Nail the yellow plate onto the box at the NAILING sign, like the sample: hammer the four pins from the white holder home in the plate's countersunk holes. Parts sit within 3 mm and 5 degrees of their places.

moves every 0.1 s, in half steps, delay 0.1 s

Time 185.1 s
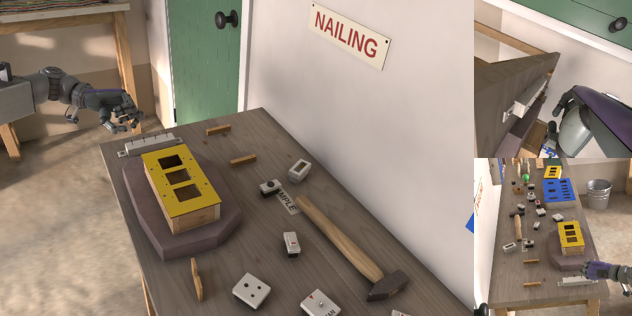C538 R440634441556531423582497558000t517536604i519560604m506537586r492531578l482532571e382610439

R501536498
R501534498
R499526497
R499518497
R498510499
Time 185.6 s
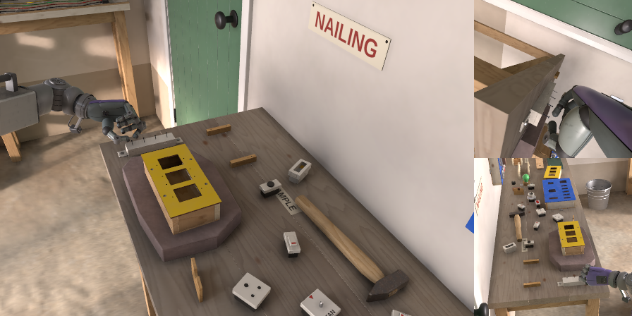C538 R440641441556530423582497558000t517536604i519560604m506537586r492531578l482532571e382617439

R500504500
hold
hold
hold
R499500497
R499504497e499506502
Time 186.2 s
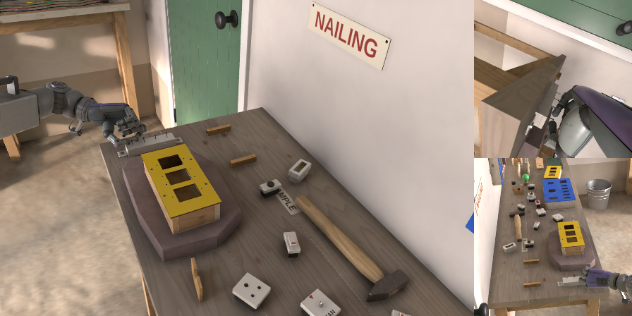C538 R440643441556531423582497558000t517536604i519560604m506537586r492531578l482532571e382618439

R499508497
hold
hold
Rt500502500i500498500
Rt500505500i500495499
hold
